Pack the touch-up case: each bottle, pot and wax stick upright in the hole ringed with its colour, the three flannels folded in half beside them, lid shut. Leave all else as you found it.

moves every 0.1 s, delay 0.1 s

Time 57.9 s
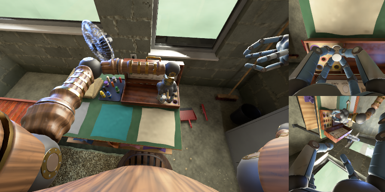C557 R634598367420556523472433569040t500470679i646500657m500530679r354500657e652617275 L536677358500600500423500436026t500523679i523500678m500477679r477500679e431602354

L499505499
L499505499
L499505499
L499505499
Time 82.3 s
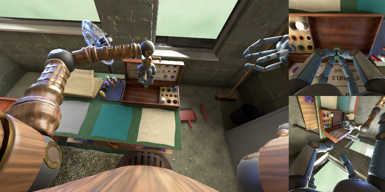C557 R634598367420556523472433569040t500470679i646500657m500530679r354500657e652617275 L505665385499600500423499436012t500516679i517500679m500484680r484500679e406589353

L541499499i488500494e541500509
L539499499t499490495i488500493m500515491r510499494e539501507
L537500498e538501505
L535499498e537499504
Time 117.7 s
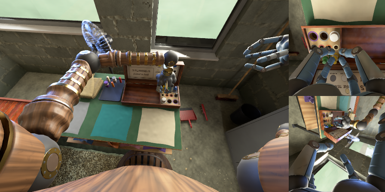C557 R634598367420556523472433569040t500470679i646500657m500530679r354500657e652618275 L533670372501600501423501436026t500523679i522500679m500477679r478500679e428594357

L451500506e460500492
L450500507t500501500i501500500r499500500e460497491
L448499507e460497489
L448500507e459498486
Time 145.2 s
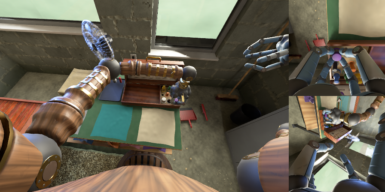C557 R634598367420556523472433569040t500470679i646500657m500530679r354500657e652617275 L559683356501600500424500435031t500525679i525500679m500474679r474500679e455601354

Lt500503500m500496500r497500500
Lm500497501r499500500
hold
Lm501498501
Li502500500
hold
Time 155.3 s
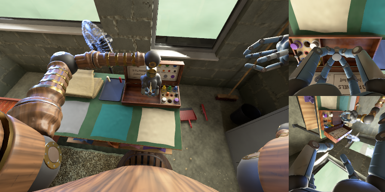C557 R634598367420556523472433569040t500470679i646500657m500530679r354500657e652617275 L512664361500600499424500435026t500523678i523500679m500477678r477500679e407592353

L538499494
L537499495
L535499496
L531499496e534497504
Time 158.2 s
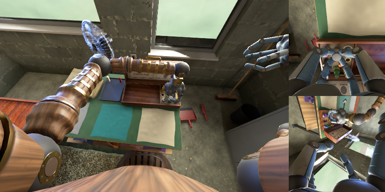C557 R634597367420556523472433569040t500470679i646500657m500530679r354500657e652617275 L548677357501600500424500435026t500522678i523500679m500476679r477499679e443598356

L499505499
L499505498
L498505498i487499493m499512494r512500494
L498505499
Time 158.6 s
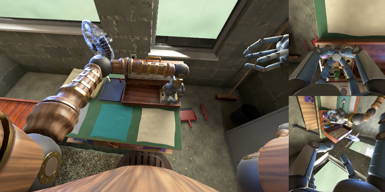C557 R634597367420556523472433569040t500470679i646500657m500530679r354500657e652617275 L548680357501600500424500435026t500522678i523500679m500476679r477499679e444600355

L499505499
L499504498
L499504498
L499504499
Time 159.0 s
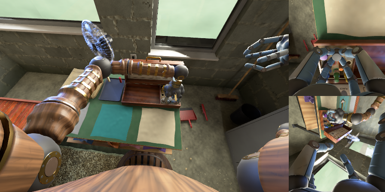C557 R634597367420556523472433569040t500470679i646500657m500530679r354500657e652617275 L548682357501600500424500435026t500522678i523499679m499476679r477500679e444601355

hold
L499500498
hold
hold
L499499499i488500494m501512494
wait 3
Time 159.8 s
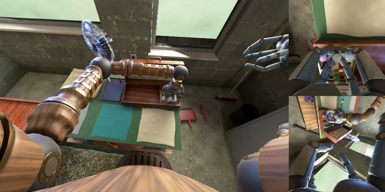C557 R634597367420556523472433569040t500470679i646500657m500530679r354500657e652617275 L548683357501600500424500435026t500523678i523499679m499476679r477500679e444602354

Lt500496498i493500497m501507497r508499497
Lt500499500i499500500m500501500r501500500
Lt500501500i501500500m500499500r499500500
Lt500502500i501500500m500499500r499500500
Lt500502499i502500499m500498499r498500499
Lt500503499i502500499m500498499r498500499
Lt500504500i504500500m500496500r496500500
Li503500500m500497500r497500500
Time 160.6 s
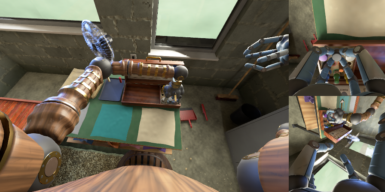C557 R634597367420556523472433569040t500470679i646500657m500530679r354500657e652617275 L548683357501600500424500435033t500526678i525499678m499473678r474500679e444602354

Li503500500
Li502501500
Lm501500500
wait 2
L499494499
L499488499
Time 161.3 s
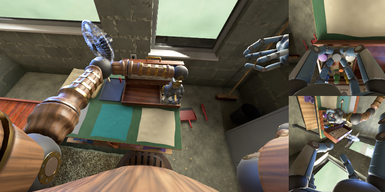C557 R634597367420556523472433569040t500470679i646500657m500530679r354500657e652617275 L548683357501600500424500435038t500528679i529500679m500471678r471500679e444602354

L498483499
L496481499
L489479500
L481478500e485488504
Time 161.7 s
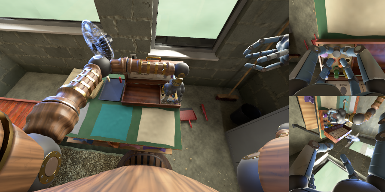C557 R634597367420556523472433569040t500470679i646500657m500530679r354500657e652617275 L548676357501600500424500435038t500528679i529500679m500471678r471500679e443599355

L475485501500499499500
L471493501501498498500t500499500i499500500m500501500r501500500
L467498503501497496500t500497499i496500498m500504498r504500498
L465499505501497495500t500499500i498500500m500501500r502500500e458505493
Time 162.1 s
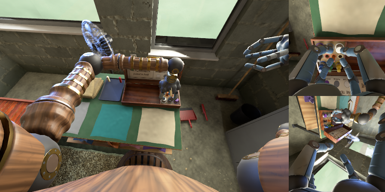C557 R634597367420556523472433569040t500470679i646500657m500530679r354500657e652617275 L538670358503600501425503434038t500528679i529500679m500471678r471500679e431596356

L461500508501496495500t500499499i497500499m500502499r503500499e455503491
L458500510502496495500t500496499i494500498m500506498r506500498e452505487
L456500512502496494500t500501500i501500500m500499500r499500500e448507482
L454500513501496494500t500499499i498500499m500502499r502500499e447506479
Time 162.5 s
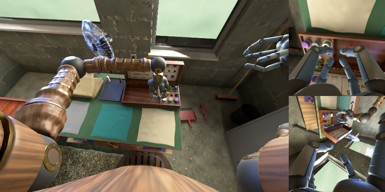C557 R634598367420556523472433569040t500470679i646500657m500530679r354500657e652617275 L522670362511599504429510430032t500526678i525500678m500474677r475500678e410599351

L452500514501496494500t500501501i502500502m500498502r498500502e447506475
L450500515502496493500i500500501m500500501r500501500e448506470
L450500515502495493500t500497499i496500498m500504498r504500498e449505467
L450500514502496494500t500501501i501500501m500499501r499500501
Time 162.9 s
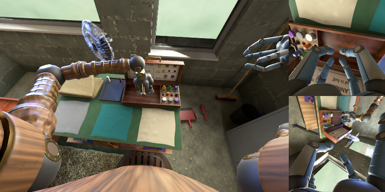C557 R634597367420556523472433569040t500470679i646500657m500530679r354500657e652617275 L501670369521598507435519426032t500526678i525500678m500474678r475500678e385602339

L449500514501498497500t500499499i497500499m500503499r502500499
L449500513500499499500t500501501i501500502m500498502r498500502e467495473
L448500512i499500500m500501500r501500500e470492474
L448500512t500497499i496500498m500504498r504500498e472492474
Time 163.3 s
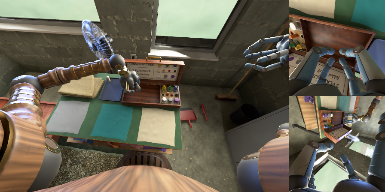C557 R634597368420556523472433569040t500470679i646500657m500530679r354500657e652617275 L479670376526596510440524424029t500525678i523500678m500476678r476500677e366602325

L449500512t500501500i499500500m499500500r499500500e476491477
L452500512t500498499i496500498m500504499r503500499e480493479
L458499514t500496498i493500497m500507497r506500497e485494484
L463499517t500493497i490500495m500509496r509500496e490493490
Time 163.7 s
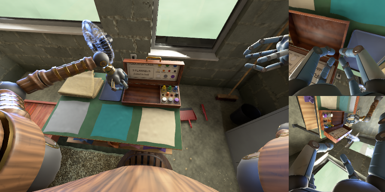C557 R635597368420556523472433569040t500470679i646500657m500530679r354500657e652617275 L457670381526596510440524424028t500525678i522500678m500477677r477500677e354599313

L468501523t500502501i505500502m500496502r496500502e496494497
L472501529t500503501i504500502m500496502r496500502e501495504
L481501534t500505503i509500504m500492504r493500504e507497512
L490500535e513498519
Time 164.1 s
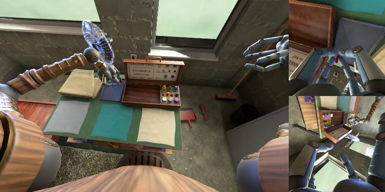C557 R635598368420556523472433569040t500470679i646500657m500530679r354500657e652617275 L443671392526596510440524424024t500523677i520500677m500479677r479500677e351597310

L503500532e517498523
L513501527i502500501e520499525
L515509521e520503522
L512517516e518508516
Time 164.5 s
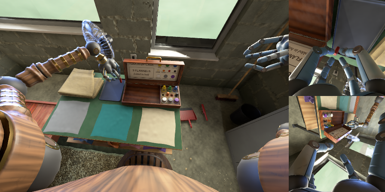C557 R635598368420556523472433569040t500470679i646500657m500530679r354500657e652617275 L444671406526596509439524424030t500525679i524500678m500476679r476500679e358596320

L506520509e512511508
L501519502e506509502
L499517499
L500513499
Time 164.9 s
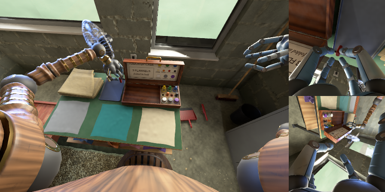C557 R634597367420556523472433569040t500470679i646500657m500530679r354500657e652617275 L447679411526596509439524424030t500525679i524500679m500475679r476500679e363599323

L500508499
hold
hold
L498499499
